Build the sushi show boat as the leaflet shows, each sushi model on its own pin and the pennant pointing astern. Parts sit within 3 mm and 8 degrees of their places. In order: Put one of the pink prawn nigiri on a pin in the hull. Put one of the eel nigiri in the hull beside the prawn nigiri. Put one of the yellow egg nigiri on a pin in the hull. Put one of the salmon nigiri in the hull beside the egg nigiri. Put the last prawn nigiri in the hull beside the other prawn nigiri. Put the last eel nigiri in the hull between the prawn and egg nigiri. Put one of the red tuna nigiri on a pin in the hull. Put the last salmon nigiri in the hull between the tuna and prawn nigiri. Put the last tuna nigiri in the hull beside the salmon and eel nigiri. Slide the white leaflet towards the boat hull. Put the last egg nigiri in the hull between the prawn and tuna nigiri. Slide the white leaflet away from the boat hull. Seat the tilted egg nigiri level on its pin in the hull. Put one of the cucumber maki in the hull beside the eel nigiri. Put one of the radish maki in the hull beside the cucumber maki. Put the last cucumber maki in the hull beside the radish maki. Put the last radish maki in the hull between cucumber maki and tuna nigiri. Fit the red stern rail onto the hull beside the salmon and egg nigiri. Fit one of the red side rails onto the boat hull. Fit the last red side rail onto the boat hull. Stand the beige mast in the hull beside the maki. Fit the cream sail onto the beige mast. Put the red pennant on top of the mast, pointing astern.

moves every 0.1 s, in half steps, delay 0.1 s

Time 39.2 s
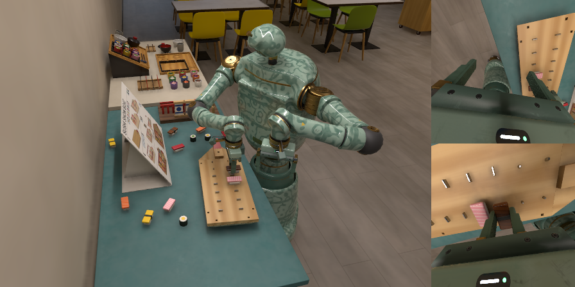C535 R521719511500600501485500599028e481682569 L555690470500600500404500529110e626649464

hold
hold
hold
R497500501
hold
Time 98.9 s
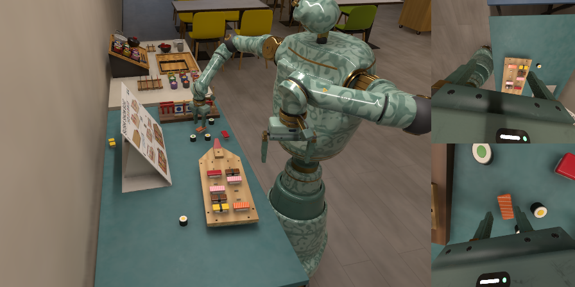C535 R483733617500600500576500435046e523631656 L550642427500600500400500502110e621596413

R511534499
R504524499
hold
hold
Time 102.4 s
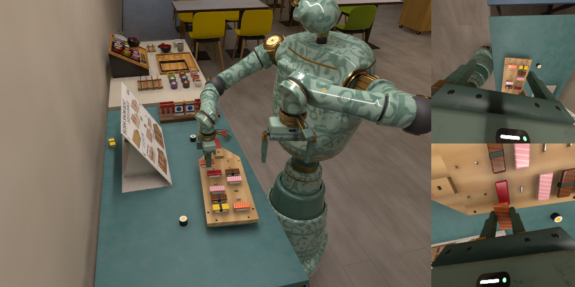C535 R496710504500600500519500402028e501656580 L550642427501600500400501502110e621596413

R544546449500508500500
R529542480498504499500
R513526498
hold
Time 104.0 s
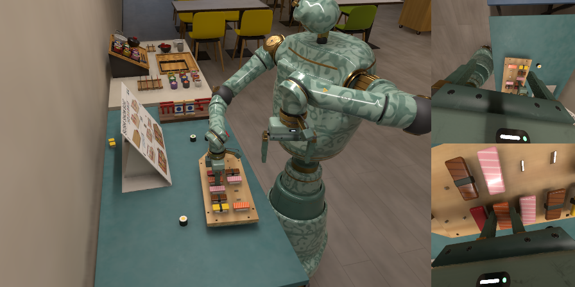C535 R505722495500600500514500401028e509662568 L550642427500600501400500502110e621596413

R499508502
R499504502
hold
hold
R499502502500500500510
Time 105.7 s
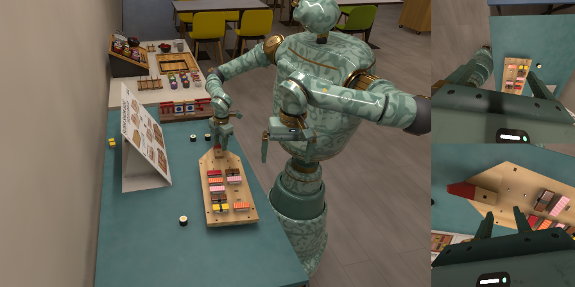C535 R509707541499600499571500430046e503655615 L550642427500600501400500502110e621596413

R515504626503430499500
R514508628501430498500
R513510626500432500500
R513516626502436501500
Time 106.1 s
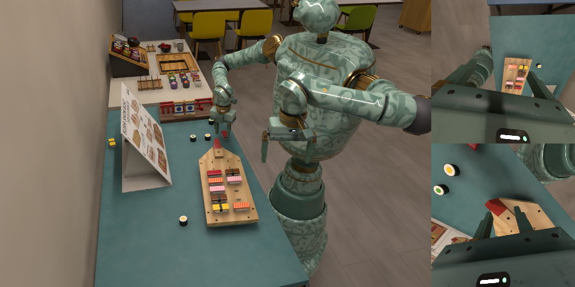C535 R511709567500600499596500472046e513647641 L550642427500600501400500502110e621596413

R513522624502438501500
R513530619500442500500
R511540617500448500500
R509558604502456501500
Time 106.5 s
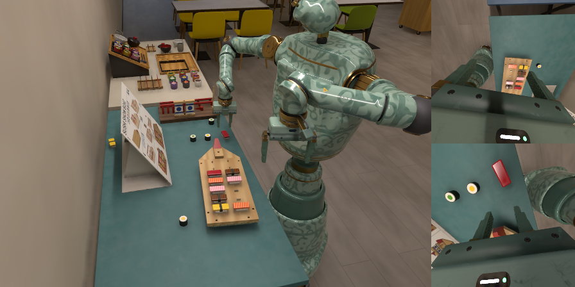C535 R514716592500600499599500513046e523627657 L550642427500600501400500502110e621596413

R507572584502464501500
R505568552500476500500
R503554524500488500500
R502530507
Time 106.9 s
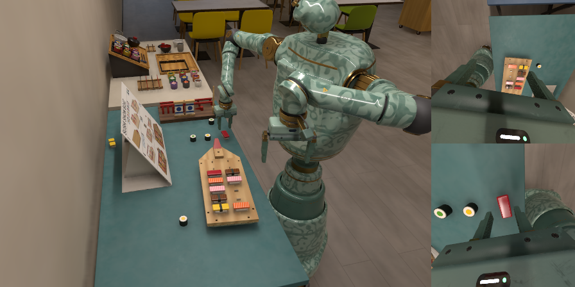C535 R515730604500600500595500531046e525626658 L550642427500600501400500502110e621596413

hold
R500500500500500500500
hold
hold
R504520495500502500500
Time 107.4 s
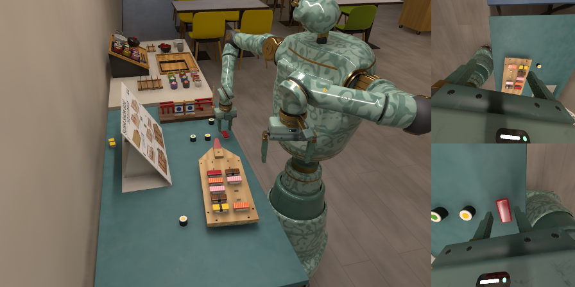C535 R515731605500600500595500532046e525627658 L550642427500600500400500502110e621596413

R507542490500504500500
R507544492
R503530499
R500516500
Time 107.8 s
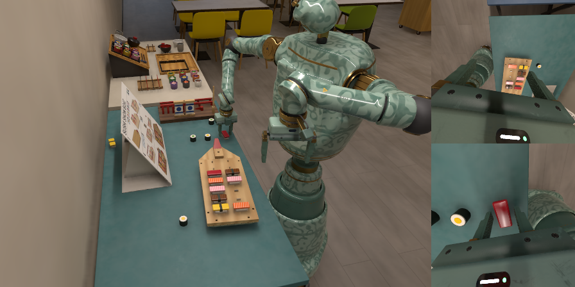C535 R516739603500600500595500530046e525633657 L550642427501600500400501502110e621596413

hold
hold
R500498500500500500477
hold
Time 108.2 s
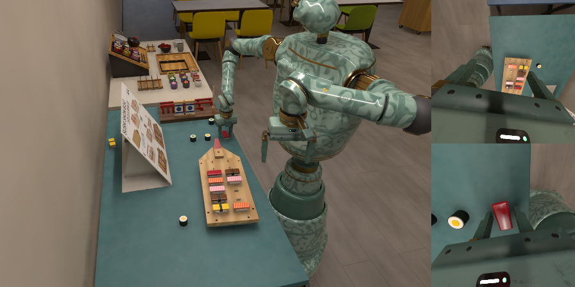C535 R516740603500600500595500530035e525635656 L550642427500600500400500502110e621596413

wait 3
R500500500500500500494
hold
hold
R501478498500498500500
R501454490500496500500
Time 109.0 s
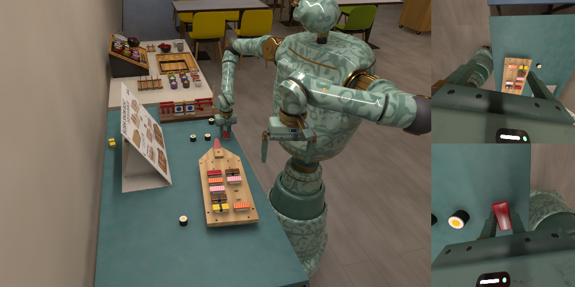C535 R516740603500600500595500530028e525635656 L550642427500600500400500502110e621596413

R503432465500490500500
R507422439501484498500
R508428416501476498500
R509442400501472498500
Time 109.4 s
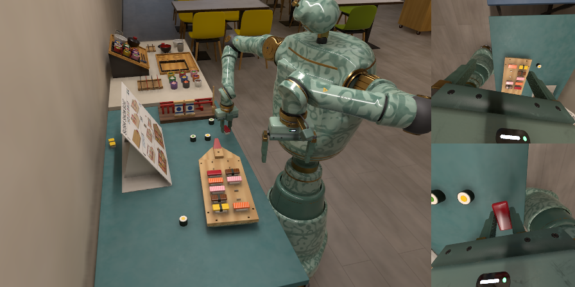C535 R516725594500600500592500539028e524631657 L550642427500600500400500502110e621596413

R510456390500470500500
R511464386500466500500
R510472383500462500500e452580407
R510476383501460498500
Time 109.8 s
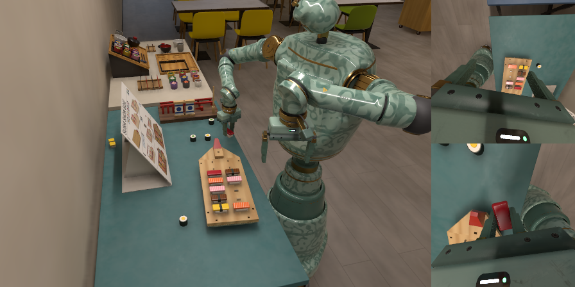C535 R519715569500600500578500562028e515650641 L550642427501600500400501502110e621596413

R510480382499460497500
R510484382498458499500
R510488382498456499500
R510492383498458499500
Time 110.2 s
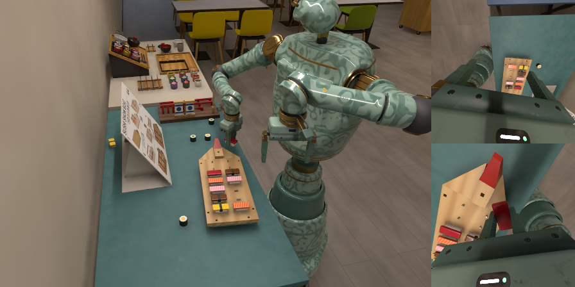C535 R521712544500600500555500583028e506660615 L550642427501600500400501502110e621596413

R508494381498458499500
R508496381498458499500
R510498382498458499500e508516381
R510500382497460501500e519516386
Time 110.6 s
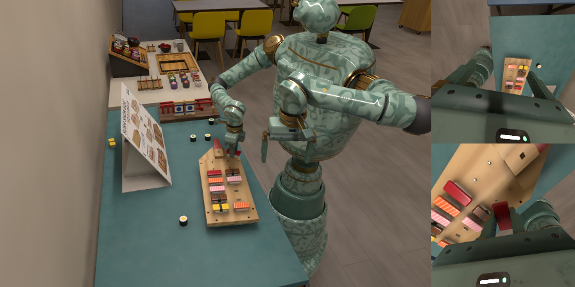C535 R522711522500600501530499595028e504663595 L550642427501600500400501502110e621596413

R510504383497462501500e529512390
R510508383498466499500
R508512381496468499500
R509516385496472501500
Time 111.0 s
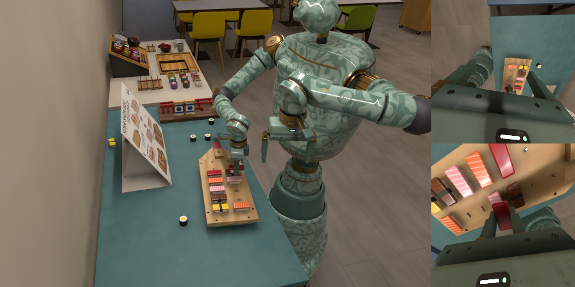C535 R525712494501600501501499600028e512664565 L550642427501600500400501502110e621596413

R507522391497478501500
R506528401497482501500
R503532432496488501500
R501534465
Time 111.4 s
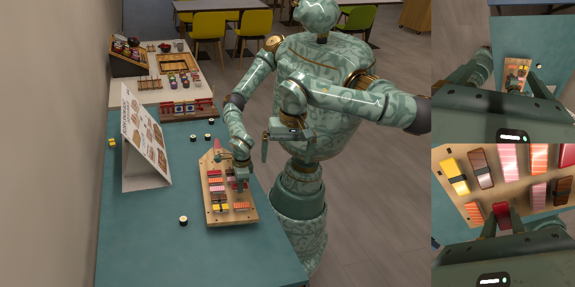C535 R527717473500600501486499599028e523661546 L550642427500600500400500502110e621596413

R499524491497500501500
hold
R499502502
hold
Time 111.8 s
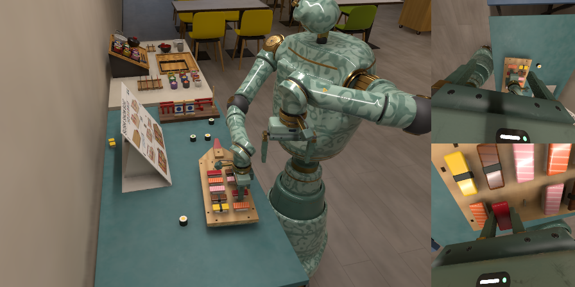C535 R527720472500600500486500599028e525662545 L550642427500600501400500502110e621596413

hold
R496502501
R493502502
R496504501
R497508501
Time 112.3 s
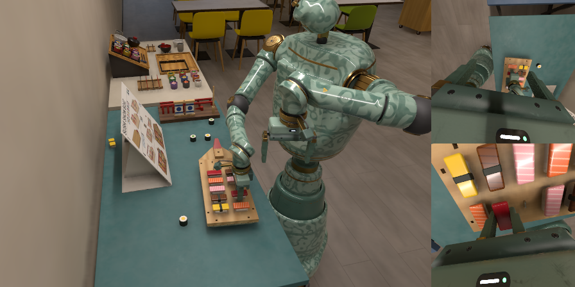C535 R526720472500600500486500599028e525662545 L550642427500600501400500502110e621596413

R502510501
R502510501
R502510501
R499510502
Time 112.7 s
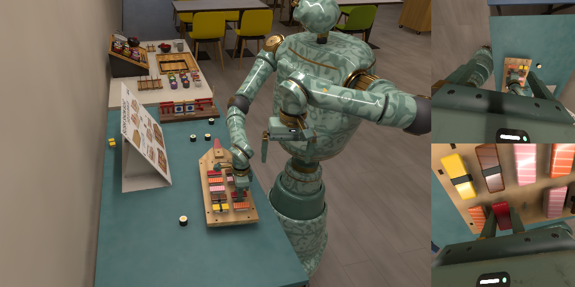C535 R526723472500600500486500599028e526662545 L550642427500600501400500502110e621596413

R499510502
R500508500
R500506500
hold
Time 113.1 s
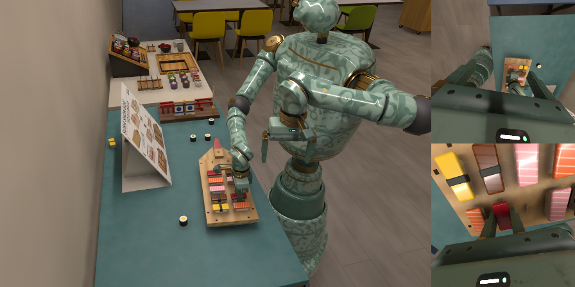C535 R526724472500600500486500599028e526663545 L550642427500600500400500502110e621596413

hold
R499502502500500500510
R499496502500500500508
R500476500
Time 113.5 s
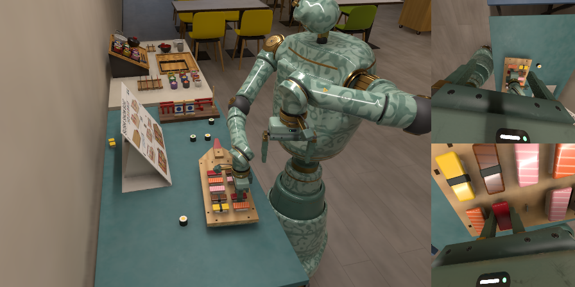C535 R526724472499600500486500599030e526663545 L550642427500600501400500502110e621596413

R495448496497500501500
R462428480488506517500
R427416464475512534500
R411408463466514542500
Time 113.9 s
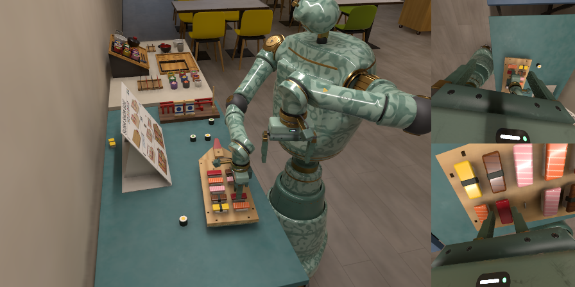C535 R523715470494600496488503599036e523660546 L550642427500600501400500502110e621596413

R405404474461516542505
R406400487458518539500
R404398499456518539500
R406398512455518536500
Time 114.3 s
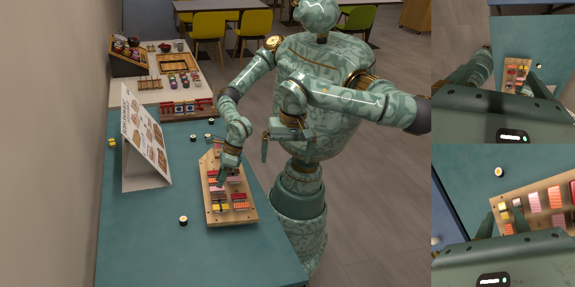C535 R504695464465589472495528596041e513655552 L550642427500600501400500502110e621596413

R409398522454520534505
R412396533452522533500
R415398544450522532500
R420398554450520530500
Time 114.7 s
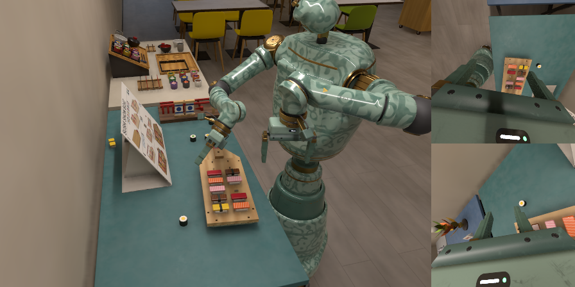C535 R485674468440565453498558582046e504654565 L550642427500600501400500502110e621596413

R426398562451518529500
R432400569451518529500
R439402575451518529500
R444404583453516529500
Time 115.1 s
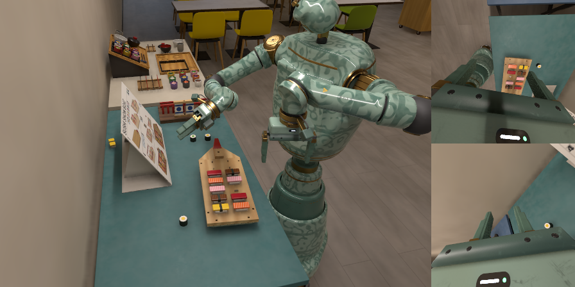C535 R469652481423532444493582556046e499654582 L550642427500600501400500502110e621596413

R451408589453514529500
R455408595453512529500
R462412599456512528500
R469414605459512529500e508492582
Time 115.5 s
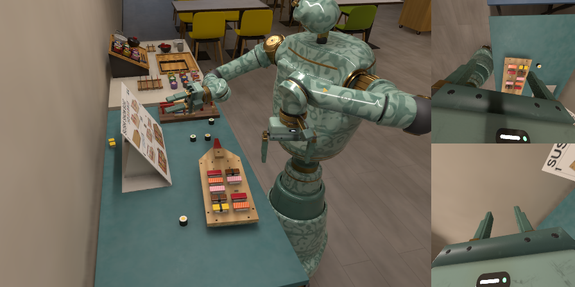C535 R457630501415493448478595523046e499654602 L550642427500600501400500502110e621596413

R476416610461510532500e511488583
R481422612462508534500e516488583
R489426614464506535500
R496428618467506538500
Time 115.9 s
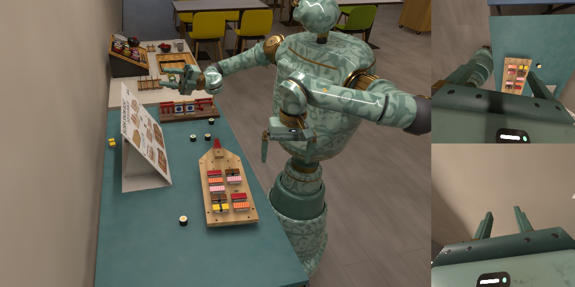C535 R453616521416465459461592501046e501652615 L550642427500600501400500502110e621596413

R504432619471506539500
R514436622474504542500e533468582
R520440622479500546500
R528446622484498550500
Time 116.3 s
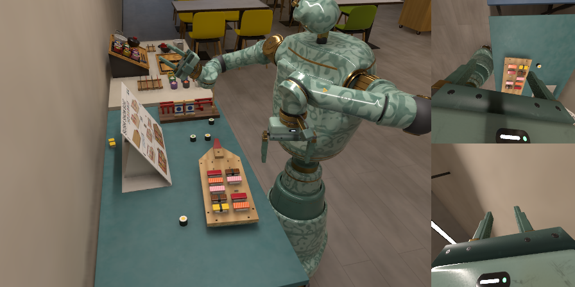C535 R454600549432432473434573482046e509644637 L550642427500600501400500502110e621596413

R537456621491498554500
R547472616505494558500
R551492604519490560500
R542524580537486554500
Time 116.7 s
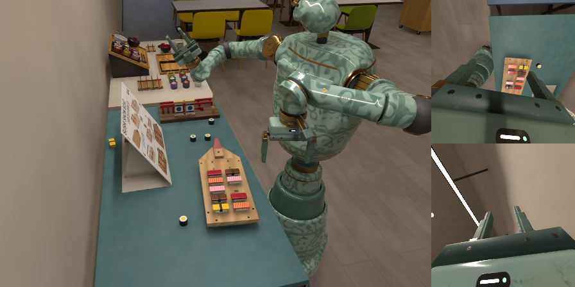C535 R461593571459412474415547477046e517634650 L550642427500600501400500502110e621596413

R526556558552486542500
R499586542561488526500
R476608535565490512500
R459620531563496499500
